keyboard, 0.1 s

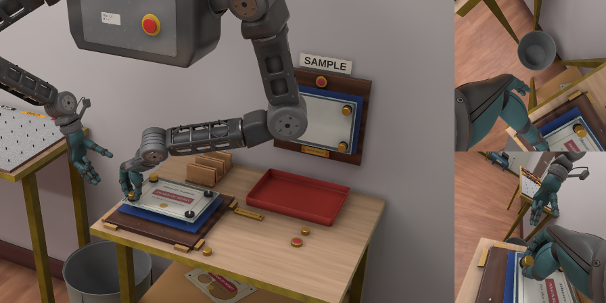R -255 951 1509, 1 100 0, -64 0 77, 21, tips 15 29 125, 24 64 126, 7 65 126, -10 40 66. L -360 931 1620, 79 50 -37, 45 -87 -21, 96, tips 15 12 123, 24 -106 124, 6 -106 125, -10 -41 66. Base. Camera 1025, 1 47 88, 100 -1 0

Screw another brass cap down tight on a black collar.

R> q1 x18 thumb 0 -2 0 index 1 -1 0 middle 0 -3 0
